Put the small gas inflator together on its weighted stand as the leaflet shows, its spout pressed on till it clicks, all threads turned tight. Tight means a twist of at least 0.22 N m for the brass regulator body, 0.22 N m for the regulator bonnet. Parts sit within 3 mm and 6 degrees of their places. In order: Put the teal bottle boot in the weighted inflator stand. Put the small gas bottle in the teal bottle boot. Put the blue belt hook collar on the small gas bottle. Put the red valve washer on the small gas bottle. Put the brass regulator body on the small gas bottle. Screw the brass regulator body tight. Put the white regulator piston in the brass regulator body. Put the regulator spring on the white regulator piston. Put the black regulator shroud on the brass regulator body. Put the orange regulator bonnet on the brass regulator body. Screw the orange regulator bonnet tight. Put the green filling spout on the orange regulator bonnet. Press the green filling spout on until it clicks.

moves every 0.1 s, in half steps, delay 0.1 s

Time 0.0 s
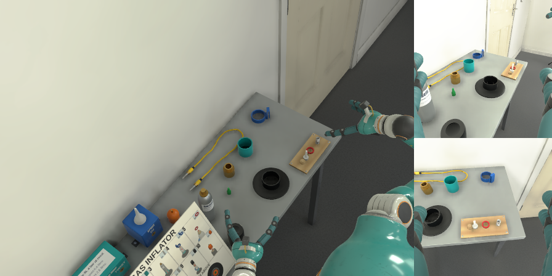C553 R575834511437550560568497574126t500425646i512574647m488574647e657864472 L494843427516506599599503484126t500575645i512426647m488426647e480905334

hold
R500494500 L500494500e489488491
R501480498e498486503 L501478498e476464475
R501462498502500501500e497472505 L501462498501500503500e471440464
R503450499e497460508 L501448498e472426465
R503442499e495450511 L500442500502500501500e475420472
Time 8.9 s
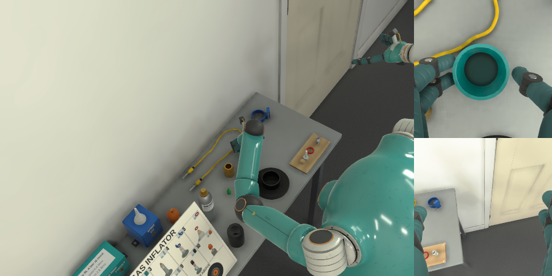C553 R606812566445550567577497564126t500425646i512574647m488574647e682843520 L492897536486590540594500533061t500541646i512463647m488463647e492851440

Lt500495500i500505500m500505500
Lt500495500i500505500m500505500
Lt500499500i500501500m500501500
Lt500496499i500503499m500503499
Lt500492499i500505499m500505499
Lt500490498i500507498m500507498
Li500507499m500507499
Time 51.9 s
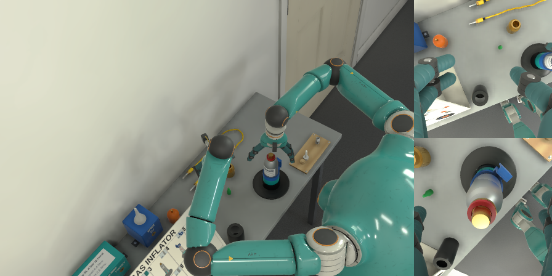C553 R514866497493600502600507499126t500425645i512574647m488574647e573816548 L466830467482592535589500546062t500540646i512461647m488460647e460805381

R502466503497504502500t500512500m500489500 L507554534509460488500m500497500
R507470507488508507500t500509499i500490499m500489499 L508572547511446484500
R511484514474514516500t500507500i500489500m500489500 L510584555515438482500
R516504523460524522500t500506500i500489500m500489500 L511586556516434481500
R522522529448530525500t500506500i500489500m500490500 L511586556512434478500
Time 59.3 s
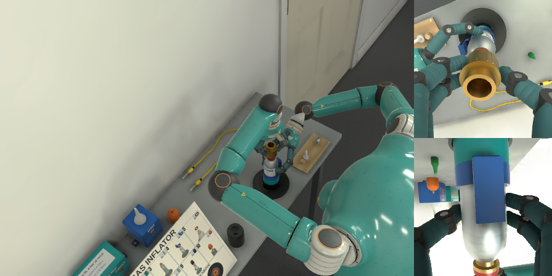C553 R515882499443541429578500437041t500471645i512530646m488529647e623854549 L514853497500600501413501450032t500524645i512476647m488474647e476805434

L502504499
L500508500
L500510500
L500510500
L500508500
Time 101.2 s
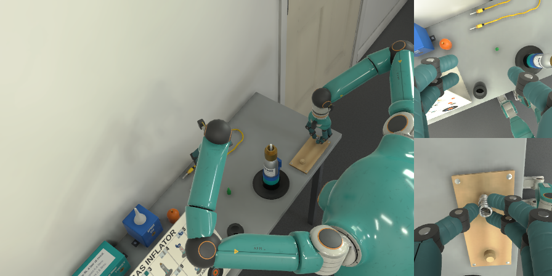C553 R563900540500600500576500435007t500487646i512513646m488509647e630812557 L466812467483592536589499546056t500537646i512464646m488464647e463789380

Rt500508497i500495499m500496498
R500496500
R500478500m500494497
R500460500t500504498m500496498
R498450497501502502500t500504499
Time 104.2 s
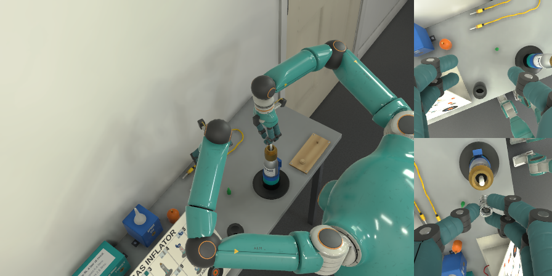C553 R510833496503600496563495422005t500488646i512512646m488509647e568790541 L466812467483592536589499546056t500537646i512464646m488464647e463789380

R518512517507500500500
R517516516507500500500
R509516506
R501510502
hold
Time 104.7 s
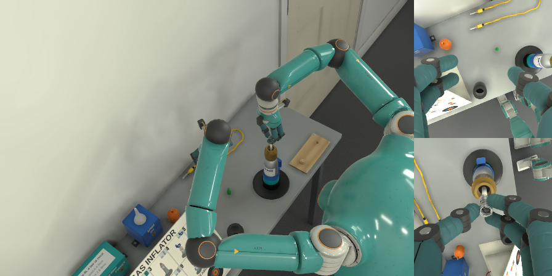C553 R513837498503600500563499422005t500488646i512512646m488509647e571791543 L466812467483592536589499546056t500537646i512464646m488464647e463789380

R500500500
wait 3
R502502499
R502506499
R500510500
R500512500
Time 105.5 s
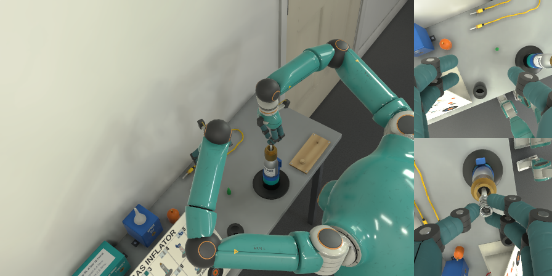C553 R513837498503600500563499422005t500488646i512512646m488509647e571791543 L466812467483592536589499546056t500537646i512464646m488464647e463789380

R500512500
R501512502
R501512502
R500510500
R500510500
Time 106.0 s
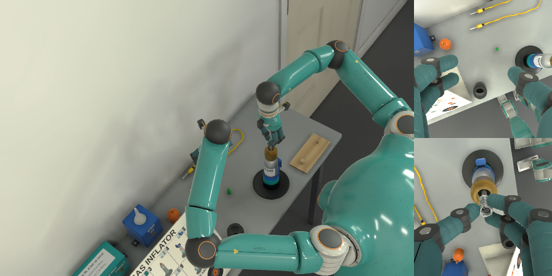C553 R513841498503600500563499422005t500488646i512512646m488509647e571793544 L466812467483592536589499546056t500537646i512464646m488464647e463789380

R500512500
R500512500
R500512500
R500512500
R500510500
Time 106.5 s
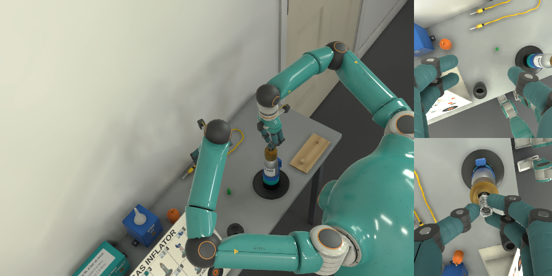C553 R513844498503600500563499422005t500488646i512512646m488509647e571794544 L466812467483592536589499546056t500537646i512464646m488464647e463789380

R500510500
R500512500
R500512500
R499512498
R497510499
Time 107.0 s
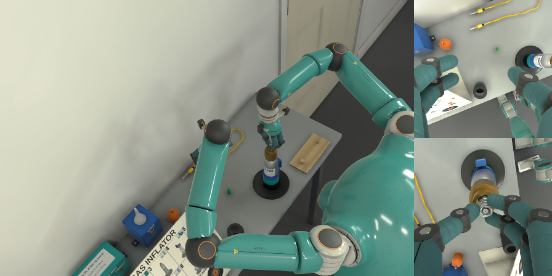C553 R513847498503600500563499422005t500488646i512512646m488509647e571796544 L466812467483592536589499546056t500537646i512464646m488464647e463789380

R498508501
hold
hold
hold
E500491
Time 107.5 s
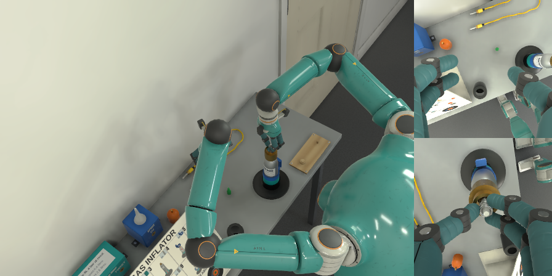C553 R513849498503600500563499422005t500488646i512512646m488509647e571797544 L466812467483592536589499546056t500537646i512464646m488464647e463789380

E500468
E500439
E500420
E500423
E500448
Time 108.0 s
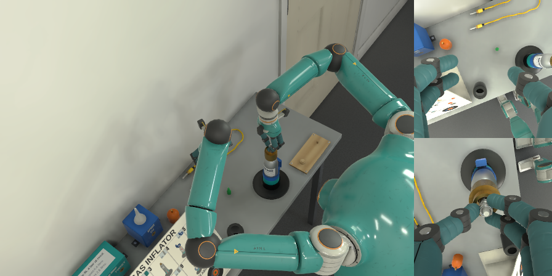C553 R513849498503600500563499422005t500488646i512512646m488509647e571797544 L466812467483592536589499546056t500537646i512464646m488464647e463789380

hold
hold
hold
hold
hold
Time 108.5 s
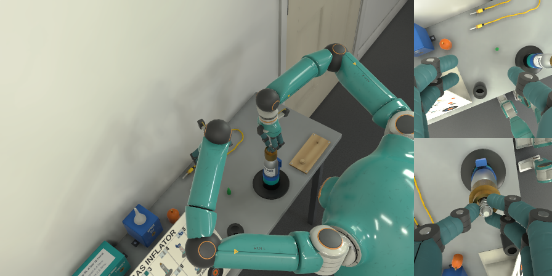C553 R513849498503600500563499422005t500488646i512512646m488509647e571797544 L466812467483592536589499546056t500537646i512464646m488464647e463789380

hold
Rt500504499i500496499m500498500
Rt500501500i500499500m500499500
Rt500499500i500501500m500501500
R500498500t500498500i500502500m500502500
R500482500t500497500i500503500m500504500
R501468497501496502500t500496500i500504500m500505500
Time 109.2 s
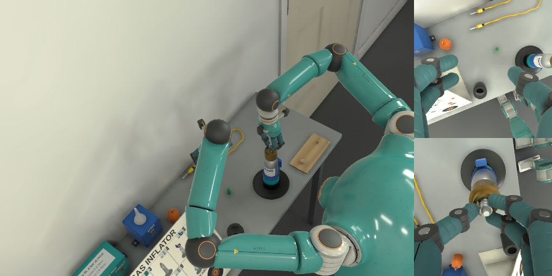C553 R513847498503600500563498422010t500486646i512515647m488511647e571796544 L466812467483592536589499546056t500537646i512464646m488464647e463789380

R494474487500484504500t500488500i500512500m500513500
R490492476499468510500t500481499i500519500m500520500
R484514463501452516500t500476499i500525500m500525500
R479530452503440520500t500474499i500527500m500527500
R476540446506432522500t500481500m500521500
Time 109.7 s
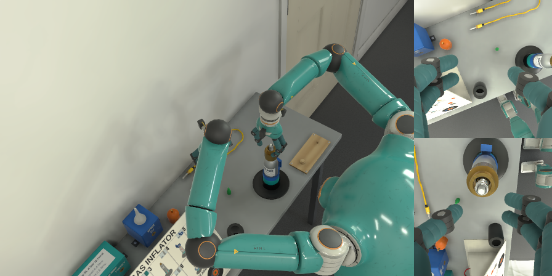C553 R510846492494600501582506443054t500464646i512536647m488534647e569796543 L466812467483592536589499546056t500537646i512464646m488464647e463789380

R475546445508430524500i500510499m500513499
R476548446510430524500
R476548446514430522500e476522484
R474548443518430522500
R473546441520430521500
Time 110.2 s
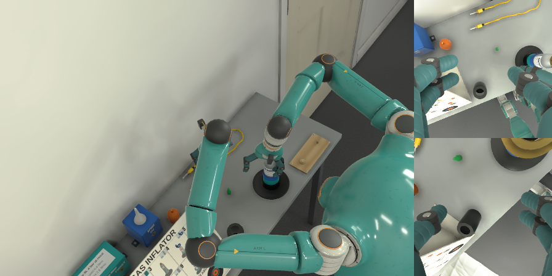C553 R502859476471596500595529513084t500449646i512550646m488551647e561804539 L466812467483592536589499546056t500537646i512464646m488464647e463789380

R475546440522430517500
R472544440526430515500
R471540438528432511500
R470540436529432508500
R470540436530432507500e455496439
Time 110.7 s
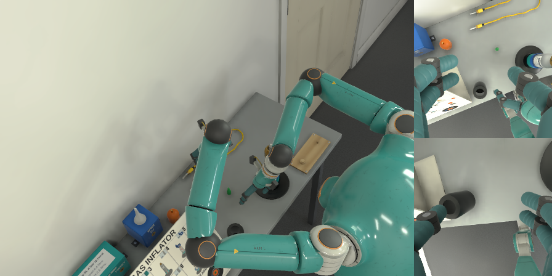C553 R494871459460592500562527574084t500449646i512550646m488551646e549809527 L466812467483592536589499546056t500537646i512464646m488464647e463789380

R470538436531434504500
R470536436533434503500
R472536440530436503500
R478526453524450501500
R483520466517464501500
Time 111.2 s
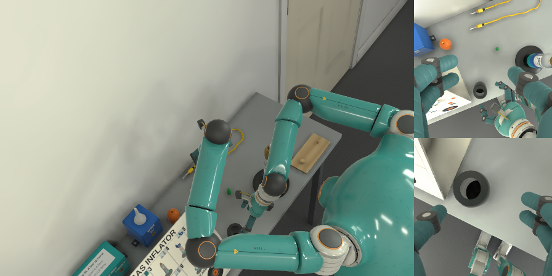C553 R487881443458591501510503599084t500449646i512550646m488551646e539808510 L466812467483592536589499546056t500537646i512464646m488464647e463789380

R491510482508480502500
hold
R500500500500498500500
hold
hold
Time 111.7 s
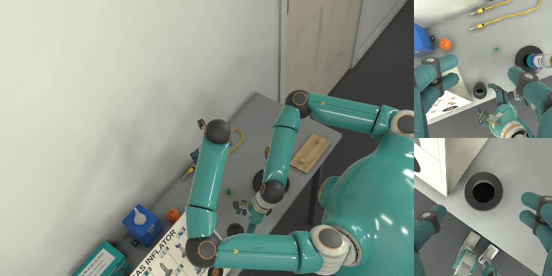C553 R485882441457590501500499600084t500449646i512550646m488551646e538808507 L466812467483592536589499546056t500537646i512464646m488464647e463789380

R493516500t500505499i500495500m500495500
R484534501500502500500i500494500
R478544502i500494500m500495500
R478544502t500502500i500494500m500495500
R481538500i500494500m500495500
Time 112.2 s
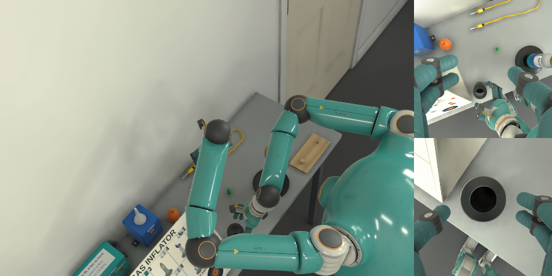C553 R481891441458591501501499600074t500454645i512544646m488545646e537814505 L466812467483592536589499546056t500537646i512464646m488464647e463789380

R486530500t500502500i500495500m500495500
R491516501498502501500t500503500i500495500m500495500
Rt500505500i500495500m500495500
R500500500500500500500t500505500i500495500m500495500
Rt500505500i500495500m500495500
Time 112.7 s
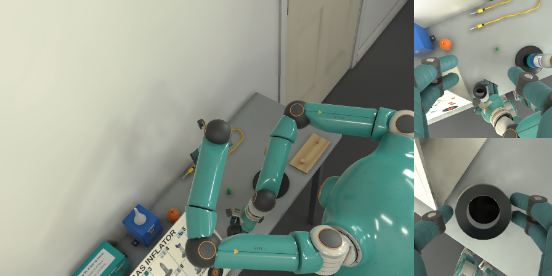C553 R479894441457590501501499600062t500459645i512536646m488538646e537817504 L466812467483592536589499546056t500537646i512464646m488464647e463789380

Rt500505500i500495500m500495500
Rt500505500i500495500m500495500
Rt500500501i500500501m500495500
Rt500501500i500499500m500499500
Rt500505499i500496499m500498499
Rt500510498i500494499m500495499
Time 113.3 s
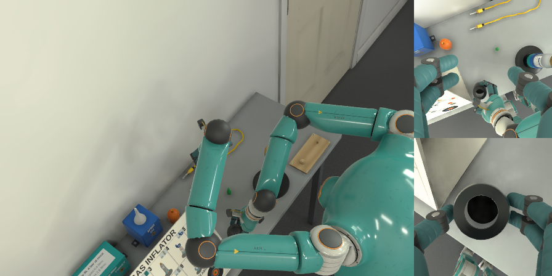C553 R479895441457590501501499600056t500461646i512534647m488534647e537817504 L466812467483592536589499546056t500537646i512464646m488464647e463789380

Rt500510498i500494499m500494499
Rt500510499i500493499m500493499
R500496500i500492499
R501478502m500492499
R504456502
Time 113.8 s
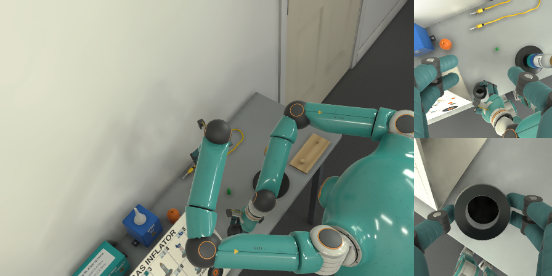C553 R479894441457590501501499600053t500463645i512533646m488534646e537817504 L466812467483592536589499546056t500537646i512464646m488464647e463789380

R511448510
R522448517500498500500
R536436527500496500500
R550420535499496498500
R558410544499494498500e540430560
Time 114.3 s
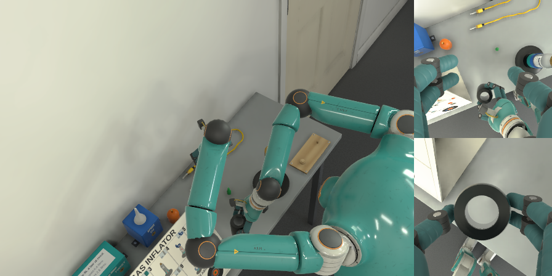C553 R486878446457590500499499600053t500463645i512533647m488533646e541804514 L466812467483592536589499546056t500537646i512464646m488464647e463789380

R564406547500494500500
R567402551502494499500
R567404551501494497500
R567404551501494497500
R567404551502494499500
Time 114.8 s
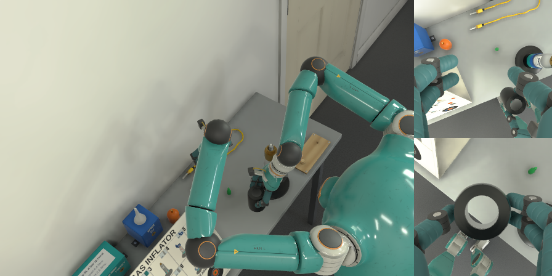C553 R501855457457590498495500600053t500463645i512533647m488533646e554790527 L466812467483592536589499546056t500537646i512464646m488464647e463789380

R567406555500494500500
R566410561499494498500
R560426578501494497500e611472558
R552444595501494497500e624494560
R541468609499492498500e626516556
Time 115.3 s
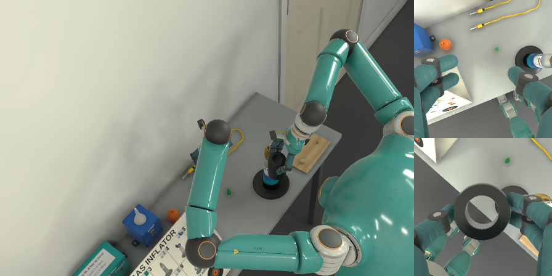C553 R520830476458590495489500599053t500463645i512533647m488533646e586778546 L466812467483592536589499546056t500537646i512464646m488464647e463789380

R530488613e617528545
R519498596502496499500
R514500569502496499500
R506500536
R502500511
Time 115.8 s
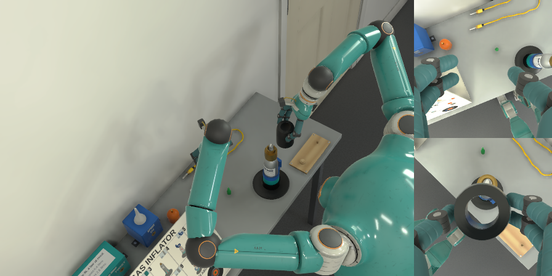C553 R527827500458591493484500599053t500463645i512533647m488533646e608784553 L466812467483592536589499546056t500537646i512464646m488464647e463789380

hold
R500500500
R497500499
R481502495
R463506493
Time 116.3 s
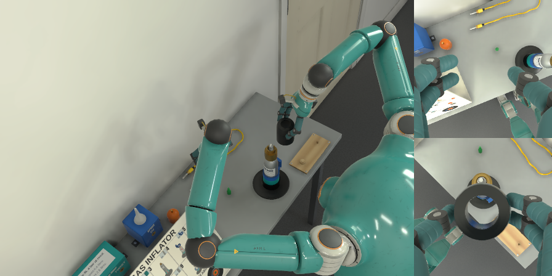C553 R525827500458591493484500599053t500463645i512533647m488533646e606784553 L466812467483592536589499546056t500537646i512464646m488464647e463789380

R454510491501500502500
R457516491
R468528494
R476538496
R486544497
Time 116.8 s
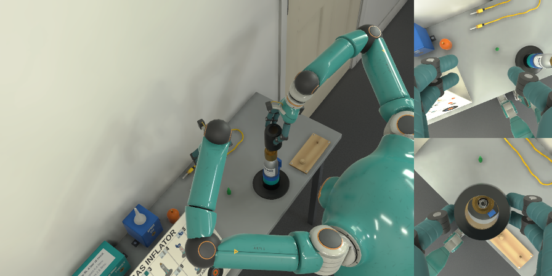C553 R516832499458591494484500599053t500463645i512533647m488533646e597786552 L466812467483592536589499546056t500537646i512464646m488464647e463789380

R494548499e495514503
R498548501
R498548501
R500550500
R500546500
